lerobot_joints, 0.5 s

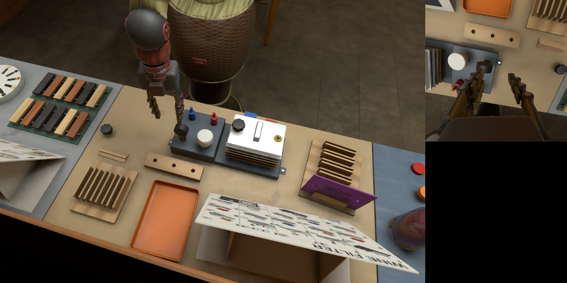R joints 0 16 29 96 1 38 -12, 576 8 177, 0 1 -100, 19 -98 -1, 52. Torso joints 279. Base. Camera 983 227 785, -49 -10 -87, -23 97 2
{"j1.pos": -0.3, "j2.pos": 16.0, "j3.pos": 29.0, "j4.pos": 96.5, "j5.pos": 1.4, "j6.pos": 38.2, "j7.pos": -11.9, "grip.pos": 39, "t1.pos": 279.0, "forward.pos": 0.0, "left.pos": 0.0, "turn_left.pos": 0.0}

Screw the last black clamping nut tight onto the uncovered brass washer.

{"j1.pos": 13.6, "j2.pos": 22.2, "j3.pos": 29.5, "j4.pos": 91.1, "j5.pos": 0.6, "j6.pos": 36.6, "j7.pos": -83.3, "grip.pos": 39, "t1.pos": 279.0, "forward.pos": 0.0, "left.pos": -0.1, "turn_left.pos": 0.0}
